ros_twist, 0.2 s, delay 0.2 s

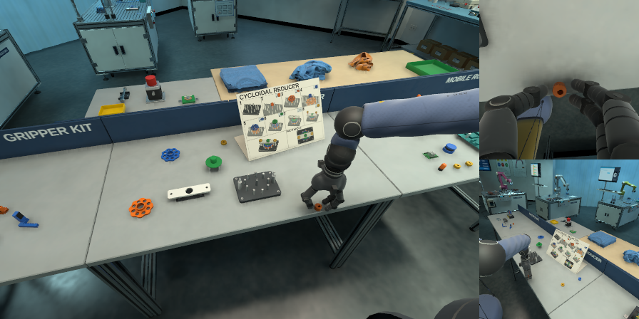R 553 -424 28, 0 0 -100, -16 -99 0, 38, tips 0 -31 177, 15 29 178, -15 29 178. Base. Head -13 44. Camera 135 -27 747, 70 -16 -70, -23 -97 0

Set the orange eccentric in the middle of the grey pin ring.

twist: {linear: {x: 0.000, y: 0.000, z: -0.006}, angular: {x: 0.00, y: 0.00, z: 0.00}}
gripper: {position: 0.028}
thumb: {thumb_x: 0.000, thumb_y: 0.026, thumb_z: 0.000}
index: {index_x: 0.000, index_y: -0.027, index_z: 0.000}
middle: {middle_x: 0.000, middle_y: -0.031, middle_z: 0.000}
cmd_vel: {linear: {x: 0.000, y: 0.000}, angular: {z: 0.00}}
head: {pan: 0.00, tilt: 0.00}
